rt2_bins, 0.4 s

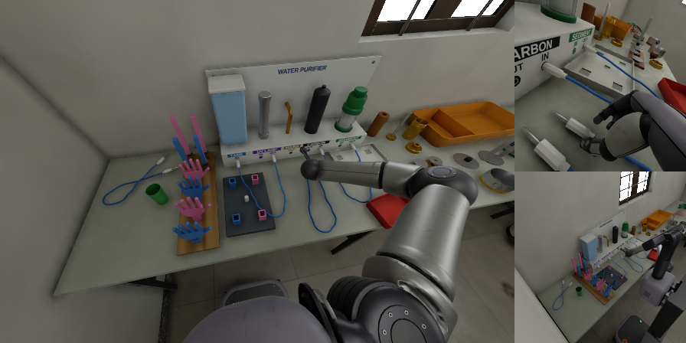R 511 -361 27, 46 -4 -89, -8 -100 0, 13, tips 13 21 105, 13 58 106, 5 37 62, -8 34 56. Base. Head -11 53. Camera 124 -17 624, 59 -11 -80, -19 -98 0

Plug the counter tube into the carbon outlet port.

0 132 128 120 128 128 128 213 128 128 128 128 128 128 128 128 128 128 128 128 128 128 128 128 128
